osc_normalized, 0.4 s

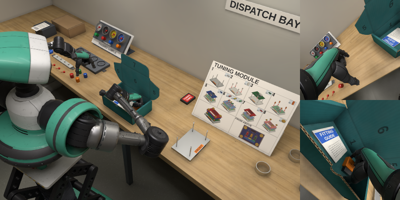R 461 -133 897, 1 -31 -95, 100 6 -1, 49, tips 15 4 124, 15 93 125, 6 44 73, -10 41 64, -21 39 58. L 476 204 1021, 0 0 -100, -97 25 0, 61, tips 15 5 125, 15 -99 125, 7 -44 74, -10 -40 66, -21 -39 60. Base. Camera -329 -724 1886, 62 39 -68, 53 -85 0

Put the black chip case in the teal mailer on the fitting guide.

[0.001, -0.001, 0.079, 0.000, 0.000, 0.000, 0.03, 0.000, 0.006, 0.000, 0.001, -0.021, 0.002, 0.000, 0.000, 0.000, 0.001, -0.007, 0.010, 0.000, 0.000, 0.000, 0.000, 0.000, 0.000, 0.000, 0.000, 0.000, -0.28, 0.000, 0.000, 0.000, 0.000, 0.000, 0.000, 0.000, 0.000, 0.000, 0.000, 0.000, 0.000, 0.000, 0.000, 0.000, 0.000, 0.000, 0.000]
